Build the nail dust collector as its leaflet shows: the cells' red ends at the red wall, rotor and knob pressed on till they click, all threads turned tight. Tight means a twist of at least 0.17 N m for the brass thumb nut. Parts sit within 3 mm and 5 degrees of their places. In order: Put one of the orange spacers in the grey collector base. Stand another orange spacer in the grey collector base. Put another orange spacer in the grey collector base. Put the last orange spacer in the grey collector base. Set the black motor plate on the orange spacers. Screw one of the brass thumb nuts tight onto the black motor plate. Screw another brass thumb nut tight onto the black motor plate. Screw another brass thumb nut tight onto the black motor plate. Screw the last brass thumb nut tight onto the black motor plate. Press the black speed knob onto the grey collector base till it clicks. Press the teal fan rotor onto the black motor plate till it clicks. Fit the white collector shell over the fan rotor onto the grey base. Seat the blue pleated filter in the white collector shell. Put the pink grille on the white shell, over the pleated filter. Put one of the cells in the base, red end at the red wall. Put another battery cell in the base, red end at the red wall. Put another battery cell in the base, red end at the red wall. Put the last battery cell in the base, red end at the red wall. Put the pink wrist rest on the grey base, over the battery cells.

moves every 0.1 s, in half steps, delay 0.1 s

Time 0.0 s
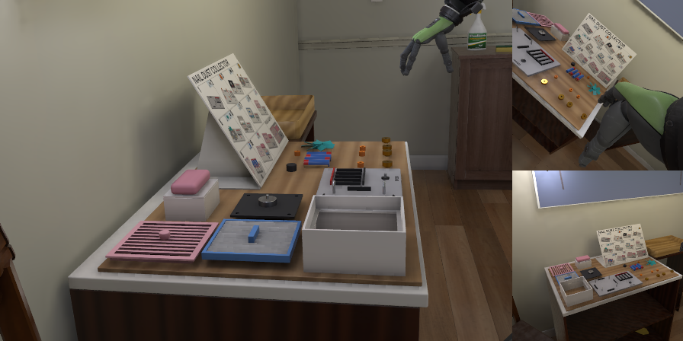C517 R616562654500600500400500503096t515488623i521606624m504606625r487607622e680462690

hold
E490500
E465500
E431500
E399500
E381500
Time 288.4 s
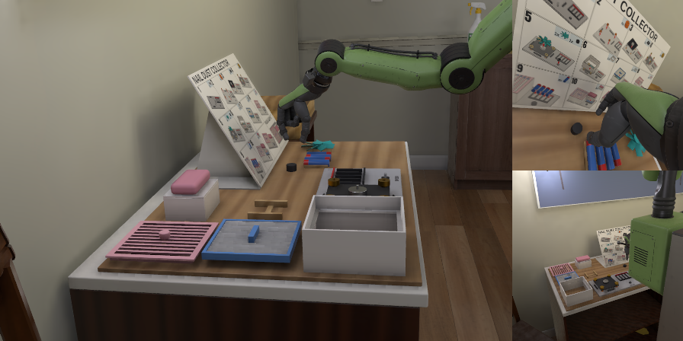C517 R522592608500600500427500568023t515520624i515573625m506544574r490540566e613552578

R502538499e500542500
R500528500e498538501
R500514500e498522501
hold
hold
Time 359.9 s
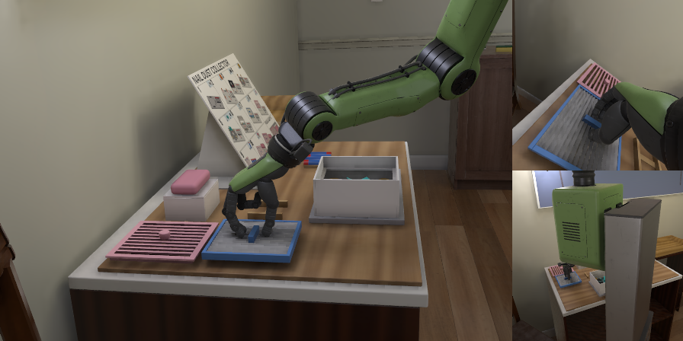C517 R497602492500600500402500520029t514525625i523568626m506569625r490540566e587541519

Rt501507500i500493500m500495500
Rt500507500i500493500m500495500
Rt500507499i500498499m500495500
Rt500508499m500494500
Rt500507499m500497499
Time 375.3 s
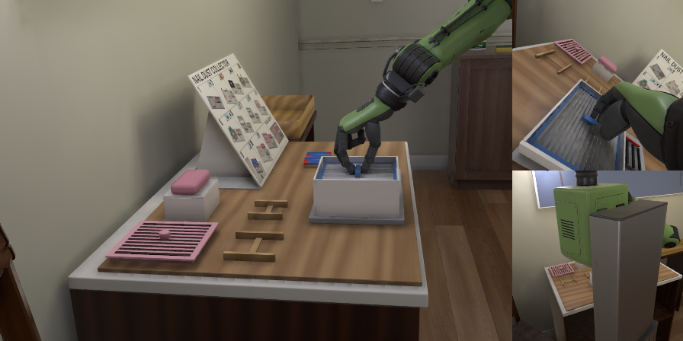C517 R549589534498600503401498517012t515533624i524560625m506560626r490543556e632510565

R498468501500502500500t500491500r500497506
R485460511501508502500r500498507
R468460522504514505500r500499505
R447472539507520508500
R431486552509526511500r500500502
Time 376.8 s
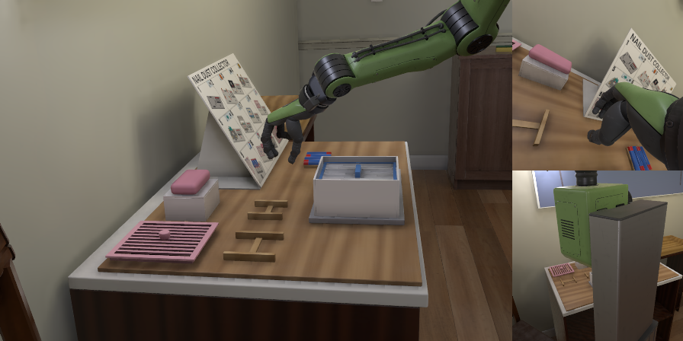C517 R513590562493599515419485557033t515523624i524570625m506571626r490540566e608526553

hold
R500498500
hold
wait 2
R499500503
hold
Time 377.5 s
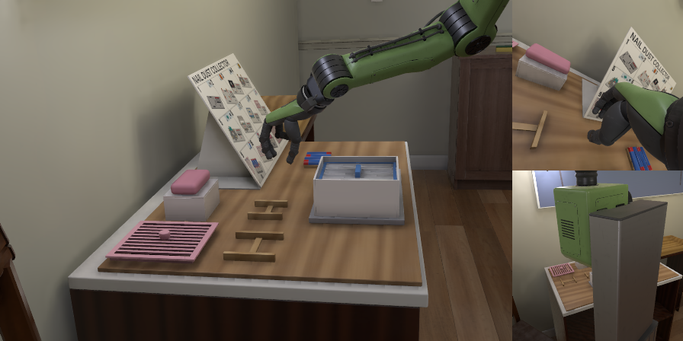C517 R512590563493599515420485558033t515523624i524570625m506571626r490540566e607527553

hold
hold
B500500504
B500500516
B500500534
R499498496 B500500550
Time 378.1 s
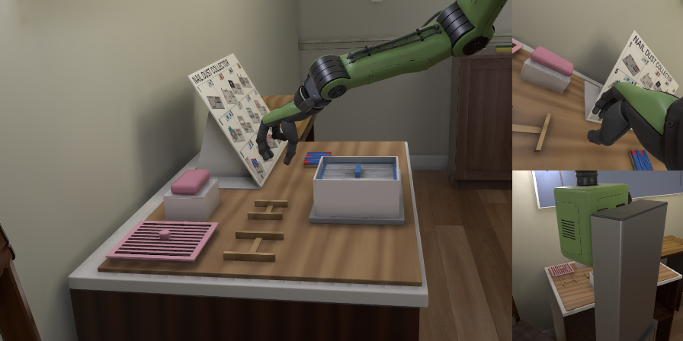C517 R509590560492599515418485555033t515523624i524570625m506571626r490540566e605527552

B500500561
R497500497 B500500567
R499500498 B500500569
B500500565
B500500555
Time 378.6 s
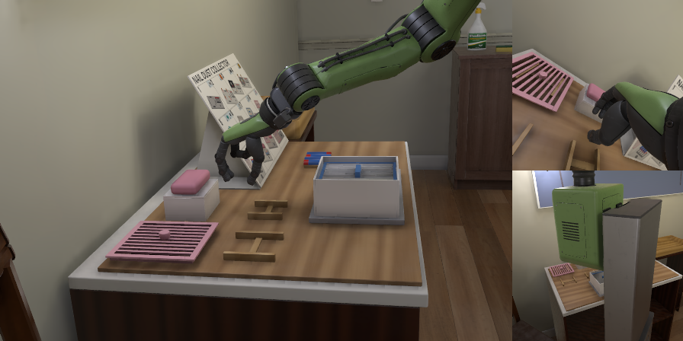C517 R489590526489599513407485535033t515523624i524570625m506571626r490540566e585527542

B500500541
B500500525
R502500502
R502500504
R502500504500500500500
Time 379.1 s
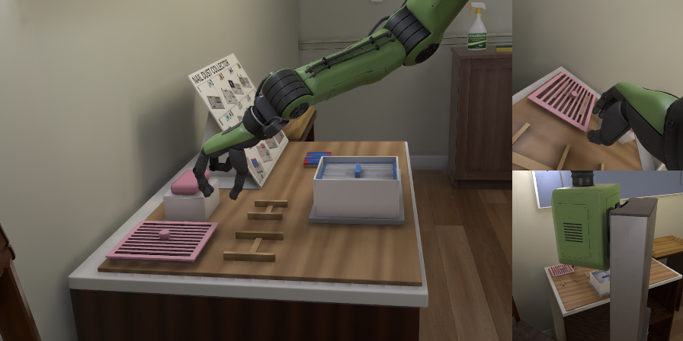C517 R482590509488599512404485525033t515523624i524570625m506571626r490540566e575527533

hold
hold
hold
R484504494498504500500
R468508489496510498500
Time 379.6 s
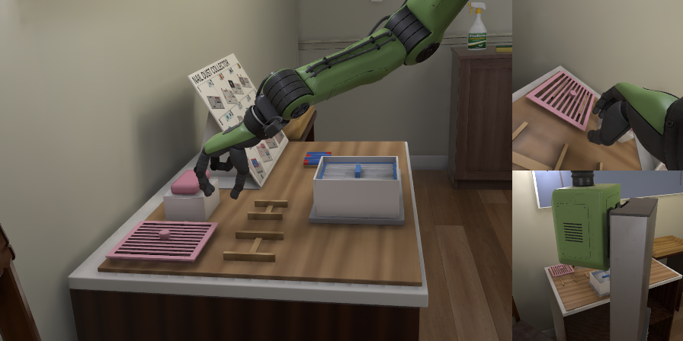C517 R482590510488599512404485525033t515523624i524570625m506571626r490540566e575527534

R450512481494516496500
R437514477494518494500
R429514476492520492500
R429512478490520490500
R442506481492516492500
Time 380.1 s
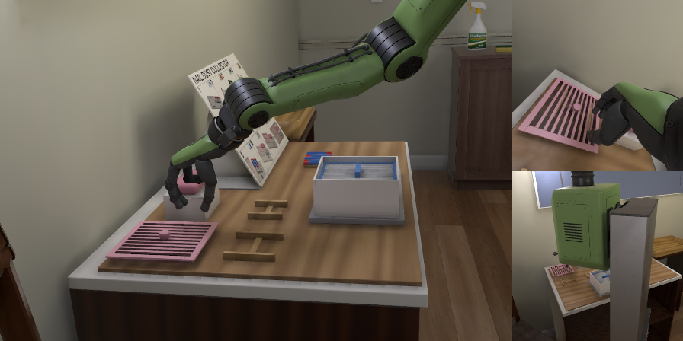C517 R468594504495600507409493541033t515523624i524570625m506571626r490540566e564531517

R458502485492512494500
R474500493494508496500
R484498496496506498500
R492498498
hold
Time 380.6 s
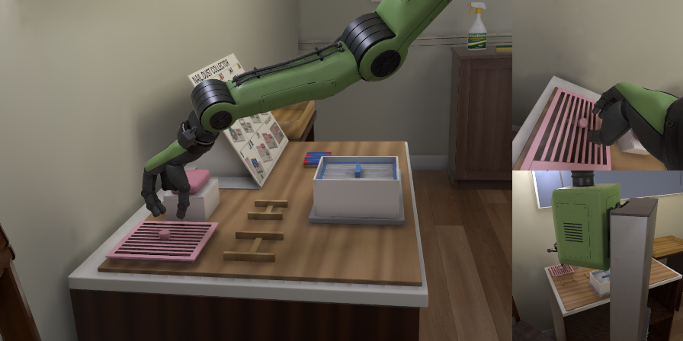C517 R459595501500600501413499549033t515523624i524570625m506571626r490540566e551528504

hold
hold
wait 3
R496506496500496500500
R492512494500494500500
R490518492500492500500
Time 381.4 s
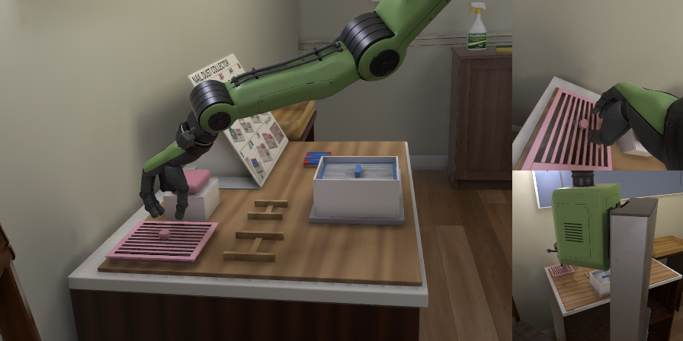C517 R458596501500600501412499547033t515523624i524570625m506571626r490540566e551528504

R490520492500492500500
R494522494498494500500
R496520496498496500500
R498514498
R500510500500498500500
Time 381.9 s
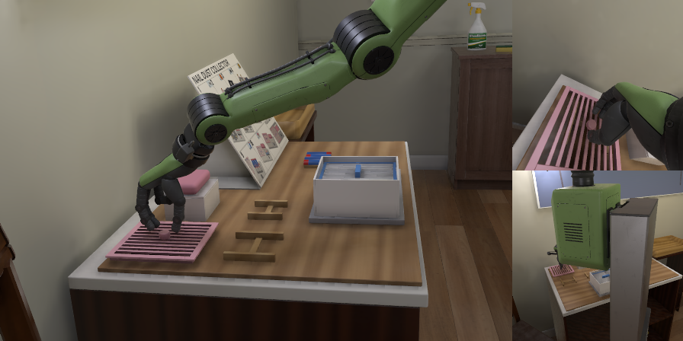C517 R456601499500600500410500543033t515523624i524570625m506571626r490540566e548526499

R500512500500498500500
R500514500500496500500
R500510500
hold
hold
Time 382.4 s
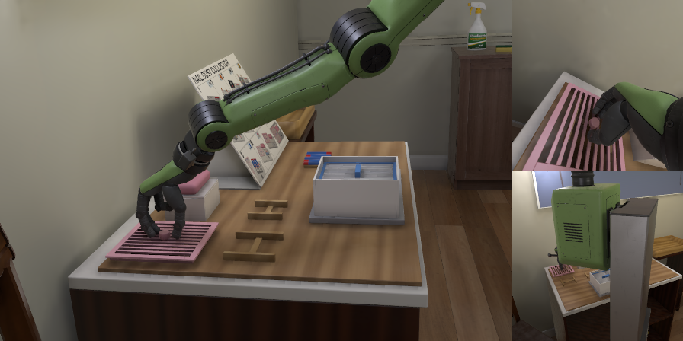C517 R456604499500600500409500541033t515523624i524570625m506571626r490540566e546526497

hold
Rt500505500i500496500m500494500
hold
Rt500505500i500496500m500494500
Rt500504500i500496500m500494500
Rt500504500i500496500m500494500
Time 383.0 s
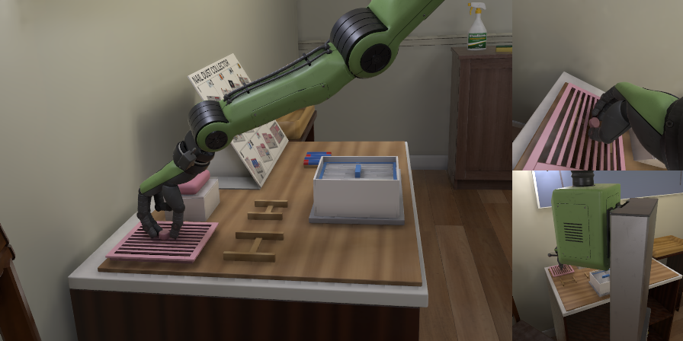C517 R456604499500600500409500541022t515528624i524566625m506564626r490540566e546526497

Rt500504500i500496500m500494499
Rt500504500i500496500m500494499
Rt500499500i500496500m500499500
Rt500499500i500495500
Rt500504499i499500500m500498499
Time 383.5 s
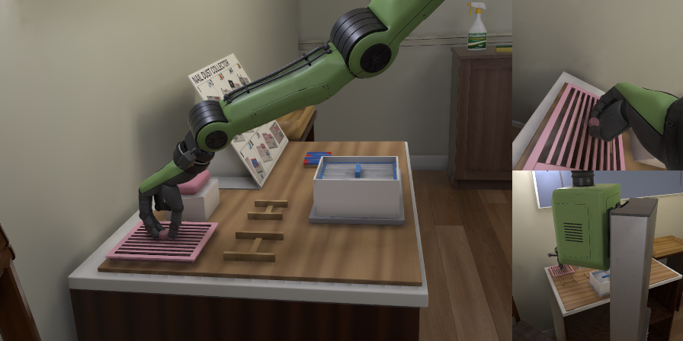C517 R456604499500600500409500541014t515530625i524560625m506559626r490540566e546526497

Rt500510497i499499499m500496498r500500498
Rt500510498r500500497
Ri500497499r500500497
Rt501508498m499495498r500500497
Ri499496499r500500497
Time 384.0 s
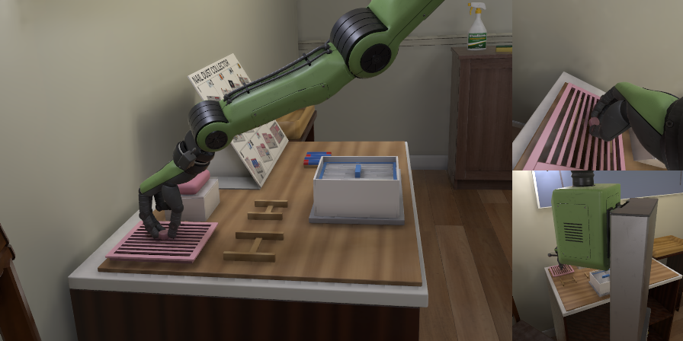C517 R456604499500600500409500541012t515533624i524561625m507558625r490540563e546526497

Rt501508498r500500497
Rr500500497
R500494498t500508498r500501497
R500482498e500482500
R500468500e498464498
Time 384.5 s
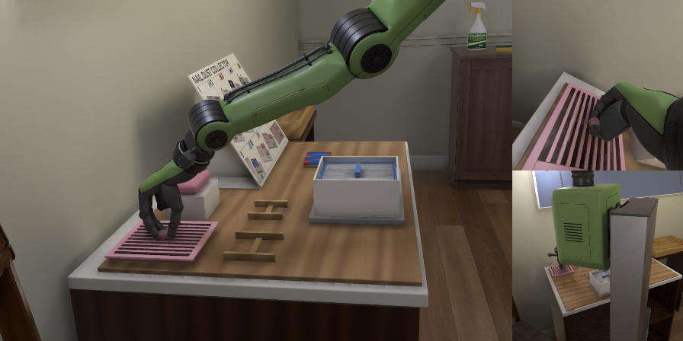C517 R456603499500600500409500541012t515533624i524561625m506557625r490541558e546526497

R502462500m500497499r500501499e498458498
R502470500e500468500
R502484500e500484500
Re500496500
hold
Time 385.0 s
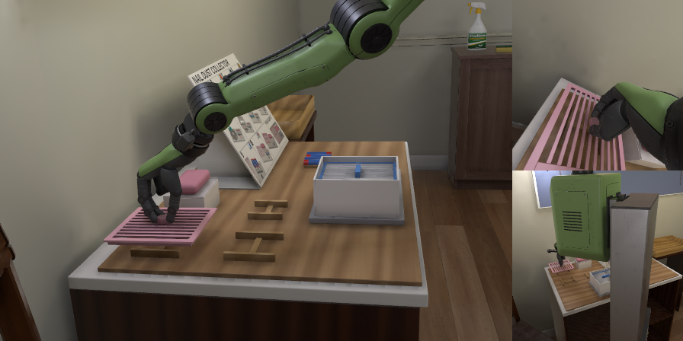C517 R456596499500600500409500541012t515533624i524561625m506558625r490542557e546518497

hold
hold
R510498496502498500500
R524496493502496502500
R544496491504494502500
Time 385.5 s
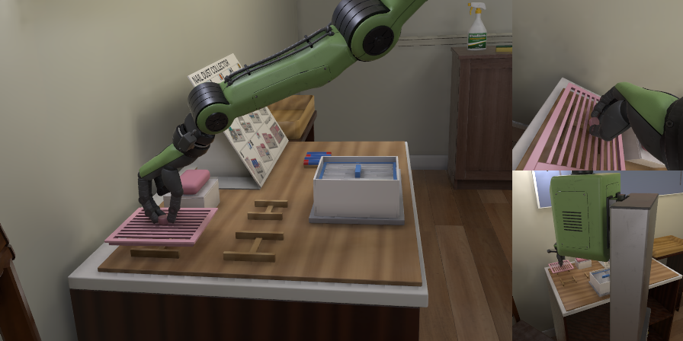C517 R458596499500600501408500540012t515533624i524561625m506558625r490542557e547519498

R560492489504492502500
R580486484504488504500
R594480482502486504500t500509497i499495498m500495498r500501499
R604476480502486502500t500510497i499494498
R608474480502484502500t500511497
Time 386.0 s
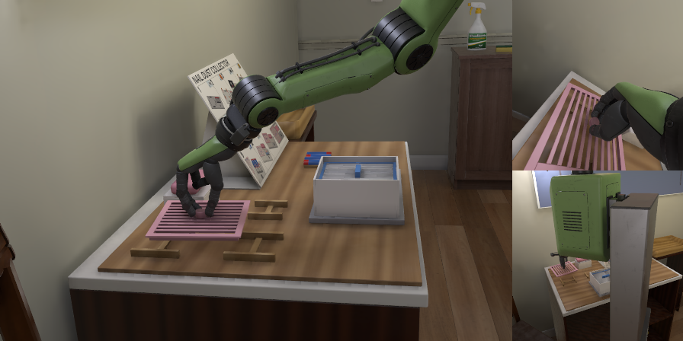C517 R477592496497600504405496531011t515533624i523561625m506558625r490542556e566527513

R608472482500484500500
R608470482500484500500t501511497
R608470482498482498500
R606470486498482498500
R606470488498482496500
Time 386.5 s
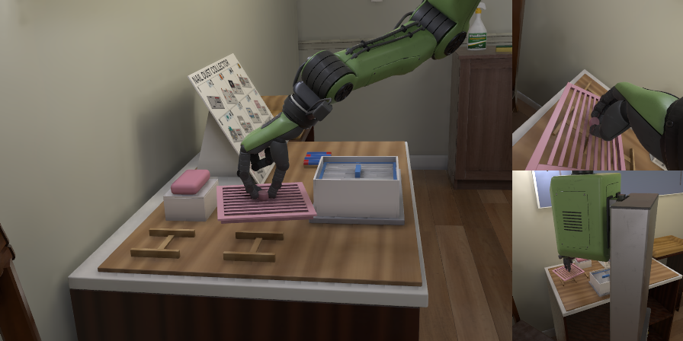C517 R505584492496600503401495516011t515533624i524561625m506558625r490543556e586524532

R606470490496482494500
R600472494496482494500
R588476496498484494500
R572482496498486494500
R554488497498490494500
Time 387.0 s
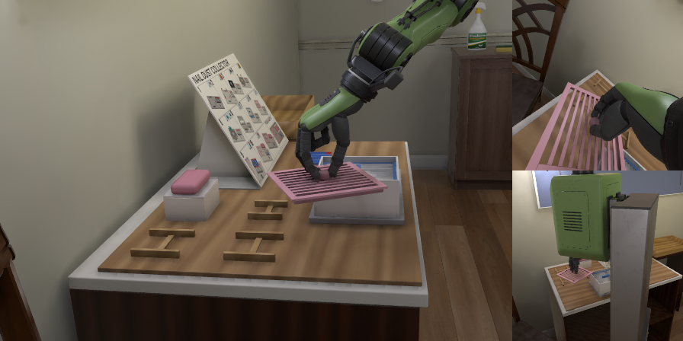C517 R530576490500600500400500500011t515533624i524561625m506558625r490543556e596511549

R532494499
R514498500500498498500
hold
hold
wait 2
B500500497
